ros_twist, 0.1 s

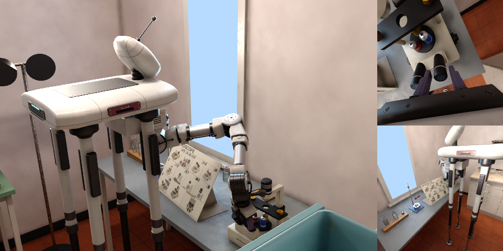R 340 -484 151, 31 8 -95, -21 -97 -15, 43. Base. Camera -629 -1374 1026, 58 75 -33, 78 -62 -3

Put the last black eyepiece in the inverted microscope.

twist: {linear: {x: -0.012, y: -0.001, z: 0.030}, angular: {x: 0.00, y: 0.00, z: 0.00}}
gripper: {position: 0.043}
cmd_vel: {linear: {x: 0.000, y: 0.000}, angular: {z: 0.00}}
